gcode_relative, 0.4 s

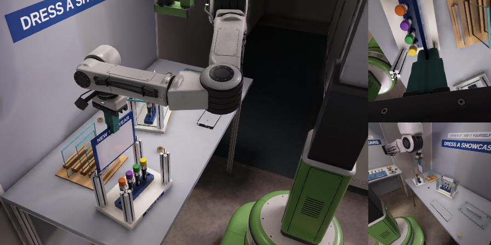R 553 351 287, 1 0 -100, 99 -14 1, 3. Base. Camera 37 965 906, 32 -72 -61, -91 -42 1

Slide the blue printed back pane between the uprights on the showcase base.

G91 G1 X0.5 Y-0.7 Z-5.7 A0.0 B0.0 C0.0 S0.0
